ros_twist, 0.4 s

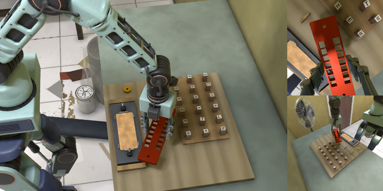R 466 -136 106, 1 -1 -100, 89 -46 2, 61. Base. Camera 324 -823 1162, 9 62 -78, 99 -15 0

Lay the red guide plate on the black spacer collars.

twist: {linear: {x: -0.185, y: 0.123, z: 0.000}, angular: {x: 0.01, y: 0.00, z: 0.94}}
gripper: {position: 0.051}
cmd_vel: {linear: {x: 0.000, y: 0.000}, angular: {z: 0.000}}
